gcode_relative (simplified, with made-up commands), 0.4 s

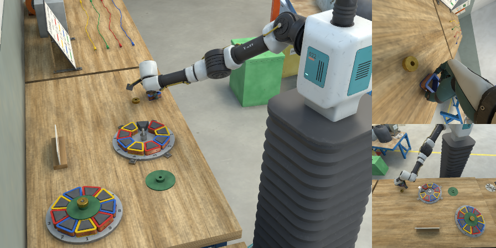R 244 -770 18, -41 0 -91, 0 -100 0, 34, tips 15 13 125, 15 80 126, 6 44 73, -10 40 65, -21 39 58. Base. Camera 1057 851 1093, -43 -70 -57, -85 52 0

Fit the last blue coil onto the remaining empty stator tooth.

G91 G1 X-0.3 Y0.1 Z0.2 A0.0 B0.0 C0.0 S41.2
M100 (thumb) 0.0 -2.5 0.1
M100 (index) 0.0 1.3 0.1
M100 (middle) 0.0 0.9 0.0
M100 (ring) 0.8 0.0 -0.1
M100 (little) -1.0 0.0 0.0
